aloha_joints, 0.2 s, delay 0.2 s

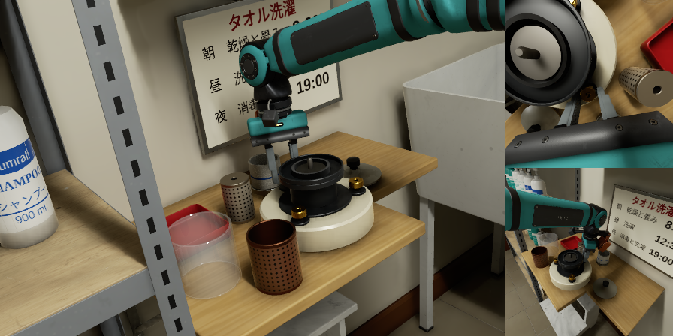R joints -3 17 90 5 80 35, 789 55 76, -12 8 -99, 55 83 0, 31. Camera 59 667 518, 74 -54 -40, -64 -75 -16
[-0.050, 0.291, 1.572, 0.084, 1.390, 0.618, 0.28]

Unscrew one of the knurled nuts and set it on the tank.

[-0.053, 0.290, 1.574, 0.079, 1.384, 0.627, 0.18]
